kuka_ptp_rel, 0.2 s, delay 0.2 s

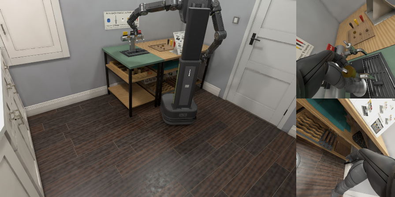R joints -40 13 0 83 1 -11 -2, 164 -298 723, -7 -19 -98, 99 13 -10, 81, tips 13 -10 103, 18 89 104, 3 90 105, -11 90 102, -24 88 86. L joints 49 76 -83 55 147 -47 -88, 438 569 993, 0 -1 -100, -83 56 0, 29, tips 14 -18 104, 21 -60 105, 5 -59 105, -8 -36 47, -18 -35 43. Torso joints 926. Base. Camera -1841 671 1515, 83 -11 -55, -10 -99 5

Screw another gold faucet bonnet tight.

L: PTP_REL {A1 -0.04, A2 0.07, A3 0.00, A4 0.13, A5 0.01, A6 0.07, A7 0.02}
L: GRIP(39.6)
L: SET_thumb({thumb_x -0.1, thumb_y 4.9, thumb_z 0.1})
L: SET_index({index_x 0.1, index_y -4.8, index_z 0.1})
L: SET_middle({middle_x -0.1, middle_y -4.9, middle_z 0.2})
